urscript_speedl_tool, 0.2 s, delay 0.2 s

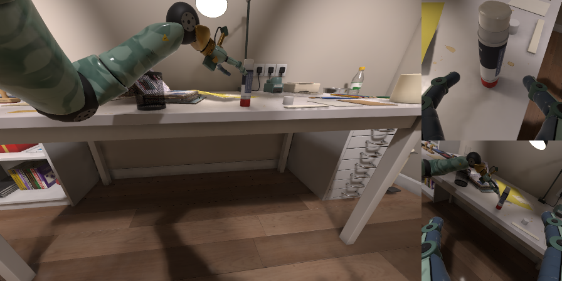R 265 -135 55, -58 7 81, 72 -43 55, 83, tips 0 -50 96, 0 49 97. L 70 -19 437, 73 50 47, 54 0 -84, 56, tips 0 33 96, 0 -33 96. Head 39 23. Camera 826, 0 39 92, 100 0 0

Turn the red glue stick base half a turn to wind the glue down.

speedl(in_tool([0.000, 0.000, 0.000, 0.00, 0.00, 0.00]), a=5) # right
rq_move(0) # right
set_thumb([0.000, 0.000, 0.000]) # right
set_index([0.000, 0.000, 0.000]) # right
speedl(in_tool([0.025, -0.002, 0.075, 0.00, 0.00, 0.00]), a=5) # left
rq_move(84) # left
set_thumb([0.000, 0.000, 0.000]) # left
set_index([0.000, 0.000, 0.000]) # left
set_head([0.00, 0.00])
